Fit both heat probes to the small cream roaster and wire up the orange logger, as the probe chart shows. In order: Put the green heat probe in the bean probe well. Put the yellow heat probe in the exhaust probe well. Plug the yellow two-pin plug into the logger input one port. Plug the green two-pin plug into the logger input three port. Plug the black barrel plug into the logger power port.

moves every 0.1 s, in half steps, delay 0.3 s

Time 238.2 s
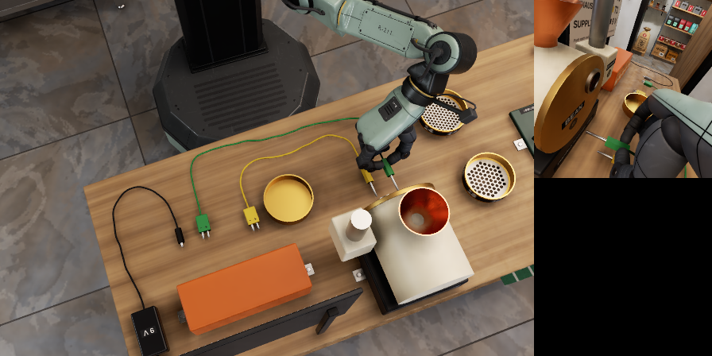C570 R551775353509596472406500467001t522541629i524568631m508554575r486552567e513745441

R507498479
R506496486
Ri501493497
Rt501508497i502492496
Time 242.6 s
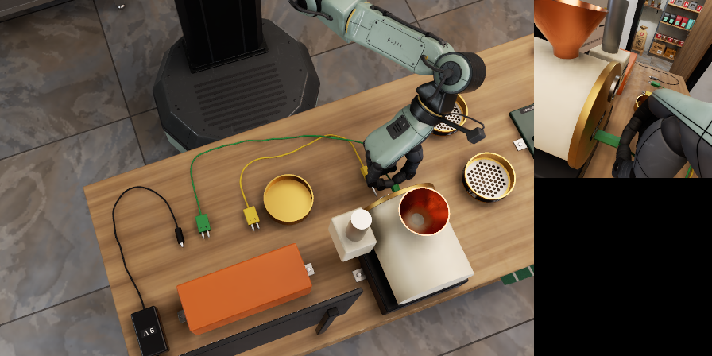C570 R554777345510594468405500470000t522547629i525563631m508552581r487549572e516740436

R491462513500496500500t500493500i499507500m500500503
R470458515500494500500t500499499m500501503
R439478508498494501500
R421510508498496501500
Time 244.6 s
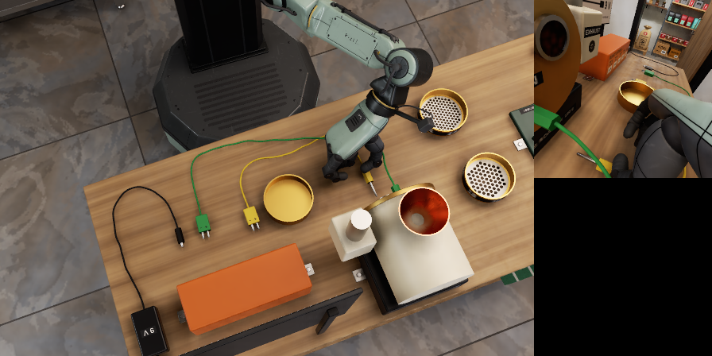C570 R540792356511594468406500466015t522533629i523581631m508553589r487548580e500754450

R504522503
R500514500
R500504500
Rt500499500
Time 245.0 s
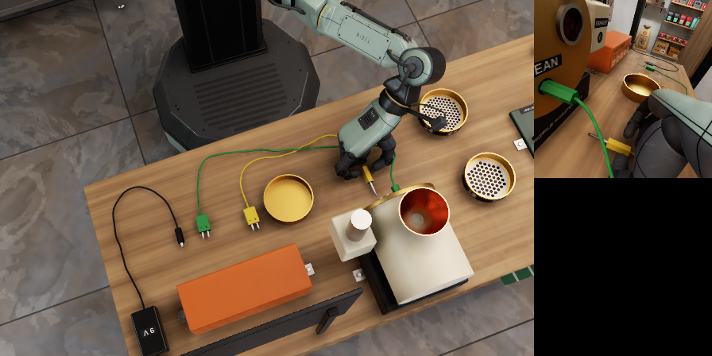C570 R545796358511594468406500467015t522533629i523581631m508553589r487548580e504753449

hold
Rt500502500i500498500
Rt500505500i501495500
hold
Ri501495500
Ri501495500
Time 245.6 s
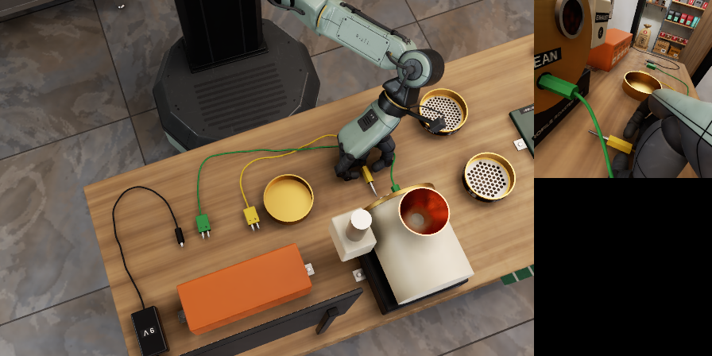C570 R545797358511594468406500467014t522533629i523580631m508553589r487548580e504753449

Rt500501500i500495500
Rt500502500i500495500
Rt500503500i500495500
Ri501495500
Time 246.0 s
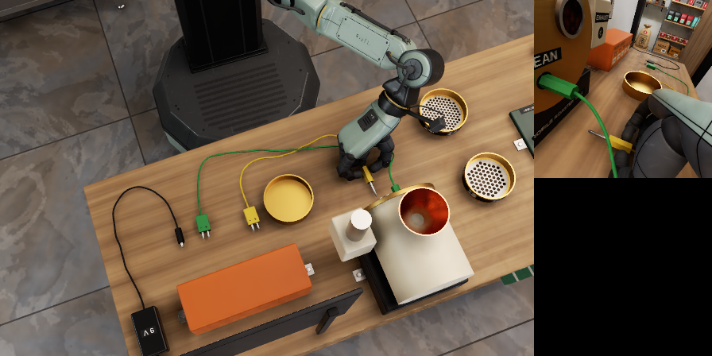C570 R545797358511594468406500466006t522538629i524572631m508553589r487548580e504753449

Rt500501499i501497499
Rt500504498i501495497m500500498r500500498
Rm500500496r500500497
R497496499r500500497
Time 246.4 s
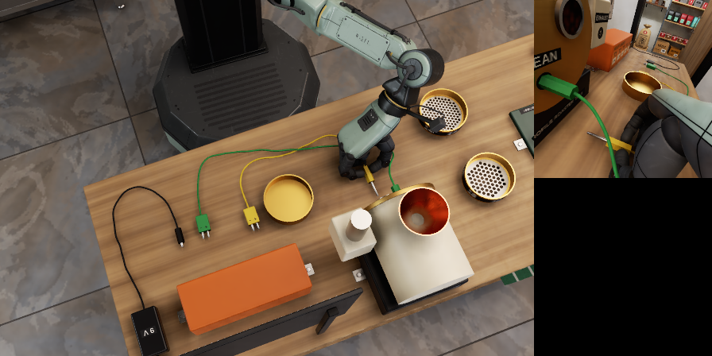C570 R545797358511594468406500466003t523539629i524569632m508553589r487548580e504753449

R492478497m500500497r500501497
R484456495
R462444486t500504499
R437440478t501505498i501496498m500500498r500500498
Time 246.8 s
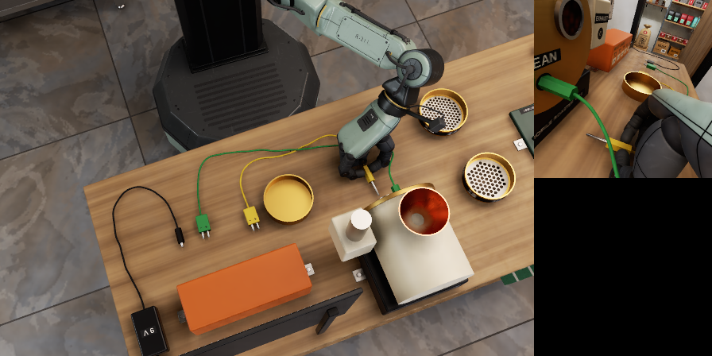C570 R544796358511594468406500466002t522539628i525568630m508553586r487548576e503753449

R429434475503500501500i501495498m500500497r500500497
R434428475505500502500t501506498i501494498m500500497
R437426478508500503500m500500498r500501498
R444430477506500504500t500507497i501493496m500500498
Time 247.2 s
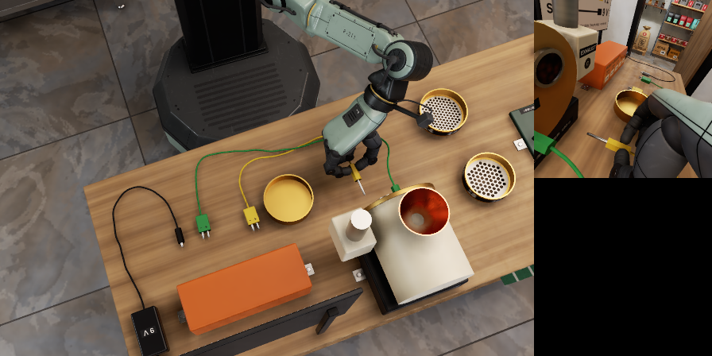C570 R534783354512594468406500466001t523540629i525568630m508553583r487549574e500754449

R464454469504500504500t500508497i501491496r500501499
R488480463t500509496i502491495m500500498r500500498
R501494475m500501498r500501498
Rt500505498i501494497m500501497r500501497
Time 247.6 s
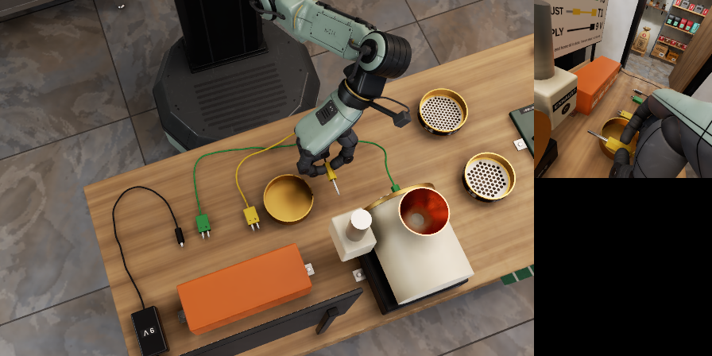C570 R520767348510596473406500466001t523540629i524567631m508553580r487550571e498752441

R501498502500500500500
R499498503m500500498
hold
Ri501494496
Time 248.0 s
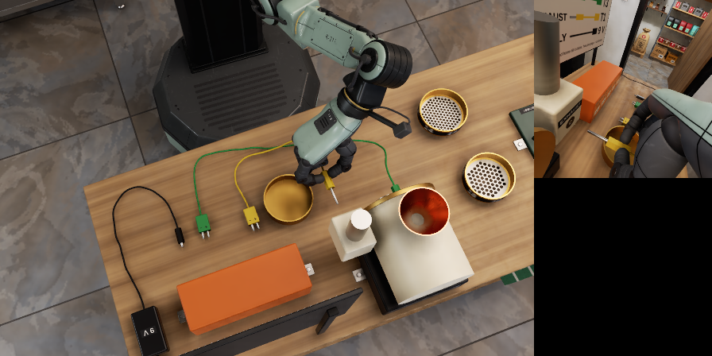C570 R521767345509596474406500466001t523540629i525567631m508554577r486551569e498750438

R504500489
R509498473505500502500
R513498462
R512498465503500501500i501493496
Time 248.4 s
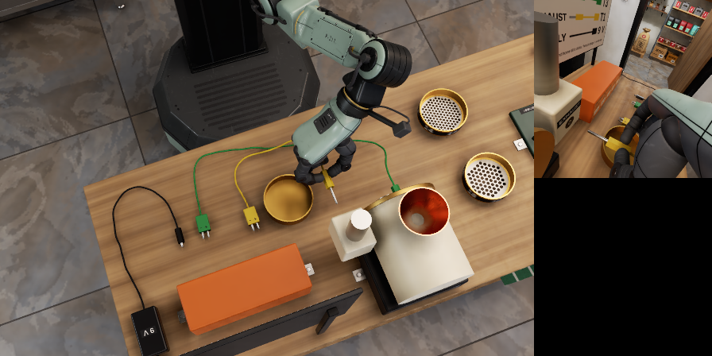C570 R520766345510596474406500466001t522540629i524567631m508554576r486551568e498750438

R509500473t500506498
R507498479
R507498483t500505498i501494496
hold
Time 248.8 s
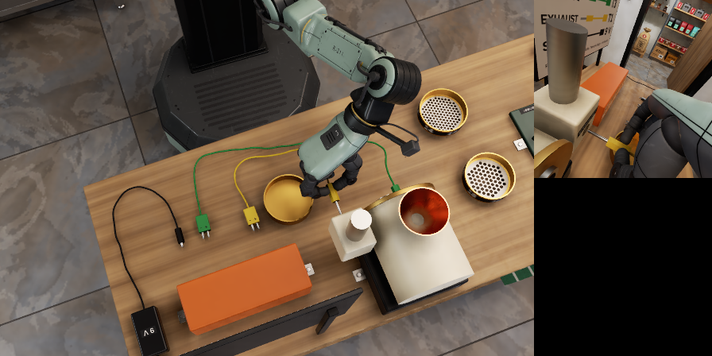C570 R523766338508597477406500466001t522540629i524567631m508554576r486551568e501745432

R501500497
hold
hold
Rt500503499i501496498
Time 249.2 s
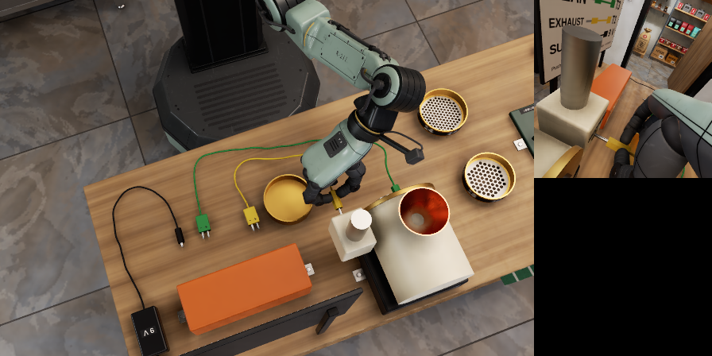C570 R524766335508597477406500466001t522540629i524567631m508554576r486551568e503743430

Rt500501500i500499500
Rt500499500i500501500
R499500503500502500500
R496504513495504498500t500498500i500501500
R495508525489504496500i500502500
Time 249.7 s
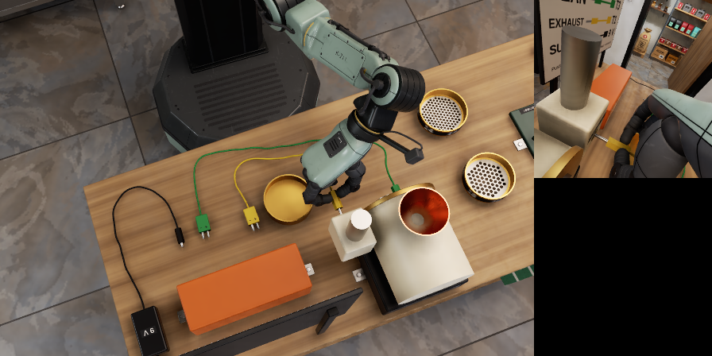C570 R524766335509597476406500466002t522540629i524568632m508554576r486551568e503743430

R494508528489504496500t500495500i499505500
R494506523489506496500t500495500i499509499m500499506r500498505
R496504513t500497500i499507499m500498509r500497508
Rt500501500m500498509r500497508
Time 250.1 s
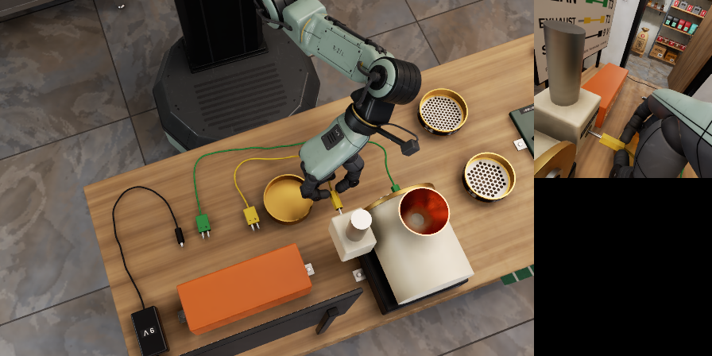C570 R523767338510595471405500468004t522538629i524570632m508554576r486551568e501746433

Ri500500499m499500507r500499506
Ri500499500r500500504
R500500500t500502500i500498500m500501503r500500503
Rt500504500i500496501
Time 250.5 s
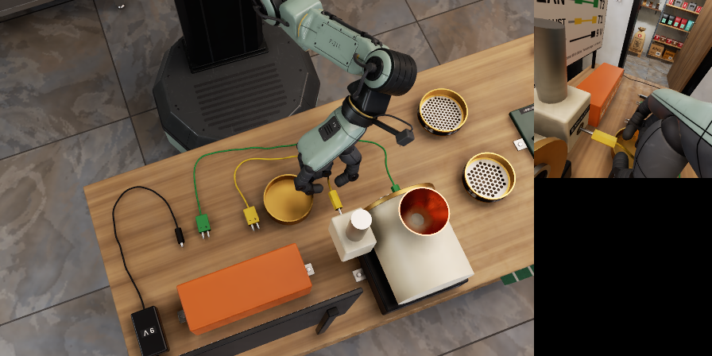C570 R522768340510594467404500470010t522535629i523577631m508552585r487548576e500749437

Ri501495500r500500501
Ri501495500
Rt500502500i501495500
Ri500495500
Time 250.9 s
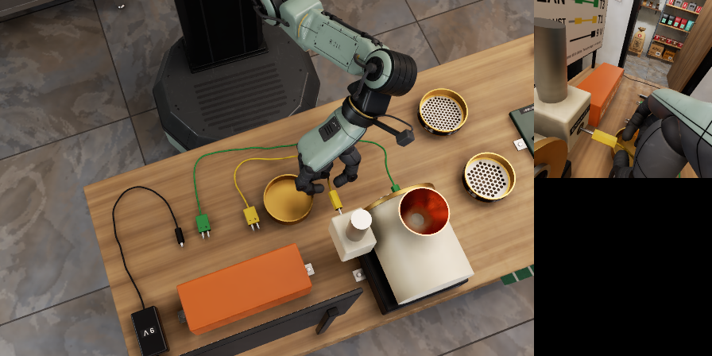C570 R522768340510594468404500470005t522539629i524573631m508552589r487548580e500749437

Rt500503500i500495500
Rt500504500i501495500
Rt500504500i501495500
Rt500504500
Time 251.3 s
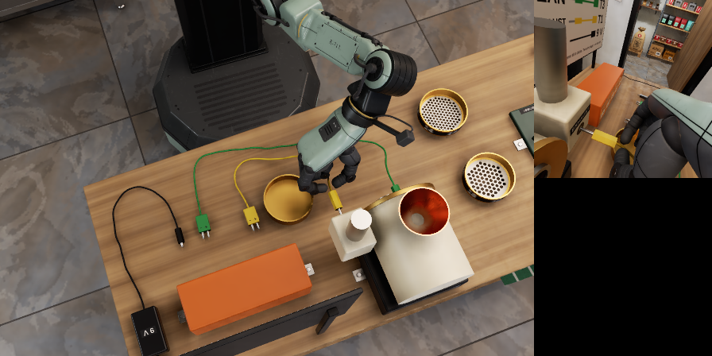C570 R522768340510594468404500470000t522541629i524568631m508553589r487548580e500749437

R501500497t500505500i500496499
R506500486t500505499i500495498
R510500475t500506499
R512500470t501503498i501497498
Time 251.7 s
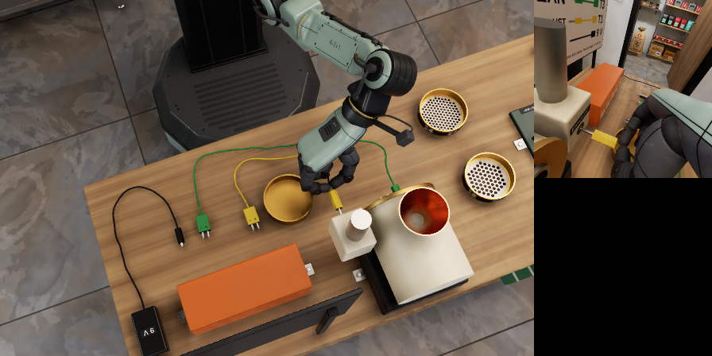C570 R523768340510594468404500470000t522545630i525563631m508553589r487548580e500749437

R512500470t501507496i501494496m500500498r500501497
R511498472t501510494i502490494m500500496r500500496
R507500479t501511494i502489494
Rm500500496r500500497
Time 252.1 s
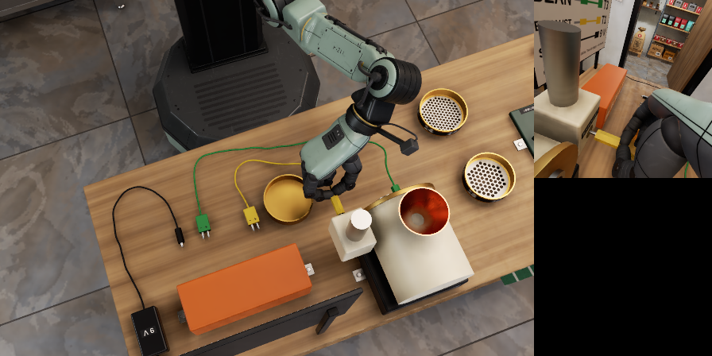C570 R524768336510594468404500471000t522547630i525563631m508553589r487548580e501747434

R505498488m500500496r500500497
Rt501510494m500500496r500500497
Rm500500496r500501497
Rm500500496r500501497
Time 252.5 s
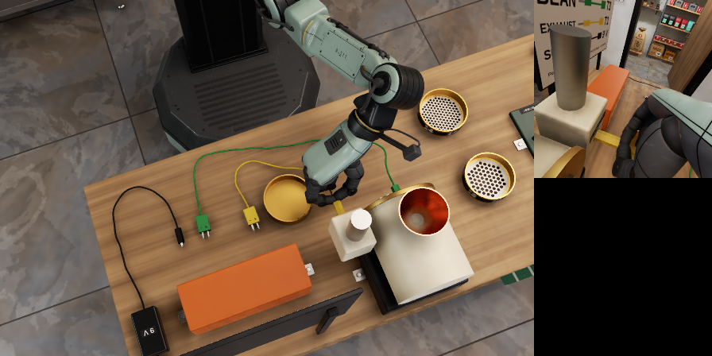C570 R525768334510594468404500471000t522548629i525563631m508553584r487549575e502745432

Rr500501497
R504500491t501507495i502492495m500500499r500500499
R503500496t500499498i500501498m500499504r500499504
R502500499t500490500i499511499m499499509r500499507
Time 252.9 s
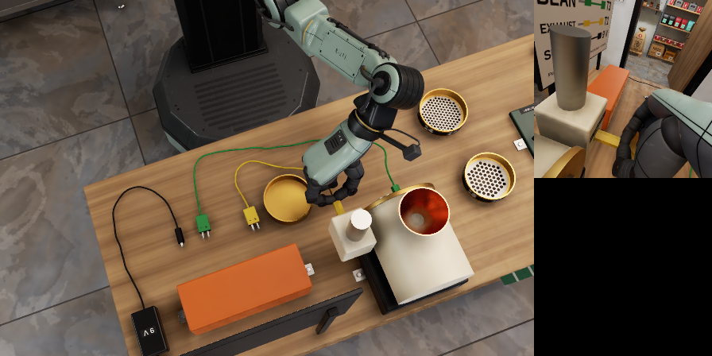C570 R525768334510594468404500471000t522548629i525563631m508553579r487549571e502745432

R500500500t499488501i498513500m499499509r500499507
R496484504t500488501i498513501m500500503r500500505
R487458515500496500500t500495500i499506501m500500503r500500503
R466454521500492500500i499501500m500501502
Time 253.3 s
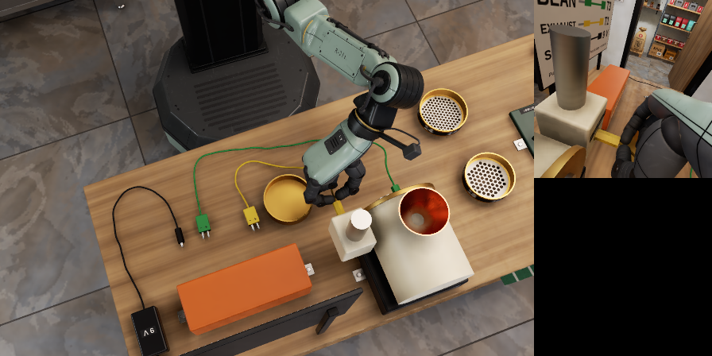C570 R525768334510594467405500470000t522543628i525569630m508552585r487548576e502746433

R436472523500490500500i500499500
R419504522500492500500m500501501
R419532522500494500500
R424550522
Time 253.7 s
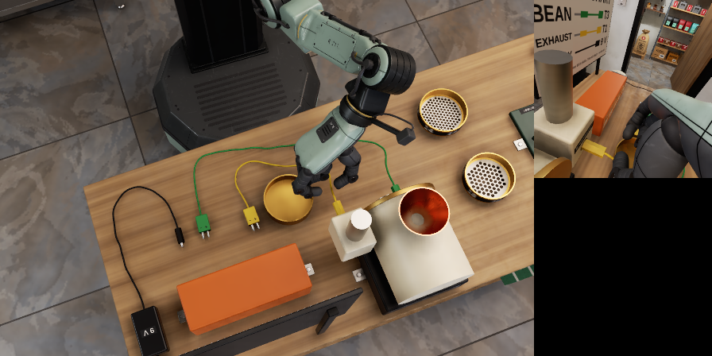C570 R520761338512594468406500466010t522535629i523578631m508552589r487548580e500747434

R426554521501498502500
R426556521501498502500
R426556521500498500500
R426556521498496501500
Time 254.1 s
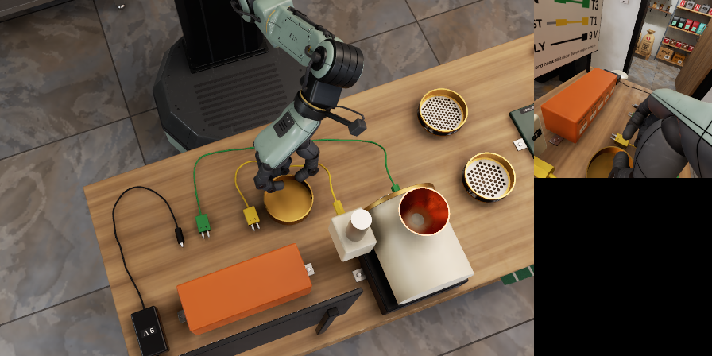C570 R502768343513594468407501462010t522535628i523577631m508552589r487548580e489755443

R428554522
R440550519500498500500
R457542512
R475528508
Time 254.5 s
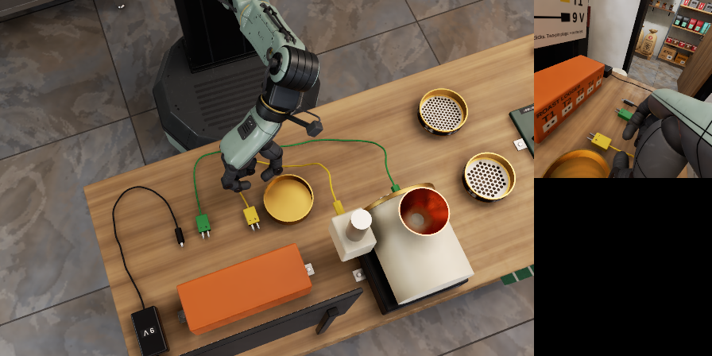C570 R485780347514594469408500460010t522535628i523577631m508552589r487548580e478761454

hold
R500502500
hold
R500500500
